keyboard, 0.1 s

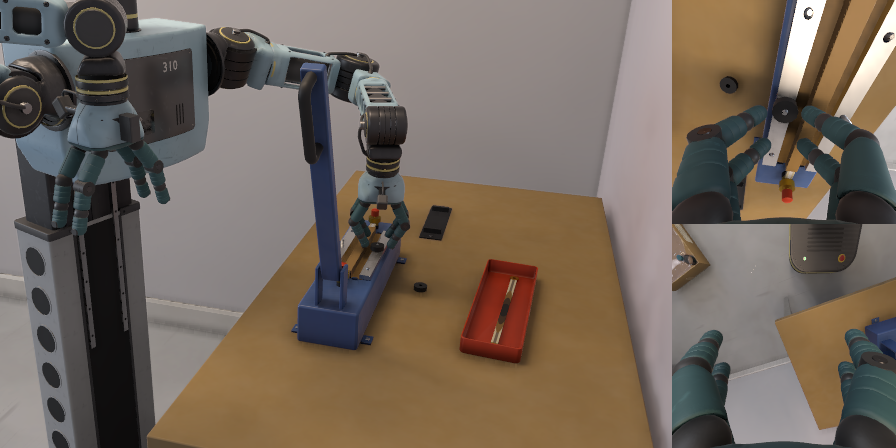R -269 336 854, 0 100 0, 57 0 82, 112, tips 19 -66 131, 19 66 131, -19 66 131, -19 -66 131. L 95 538 1247, 0 99 12, -100 0 5, 32, tips 19 24 131, 19 -24 131, -19 -21 131, -19 21 131. Base. Camera 640, 1 38 92, 100 -3 0

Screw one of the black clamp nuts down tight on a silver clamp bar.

L> a3 f1 s2 q12
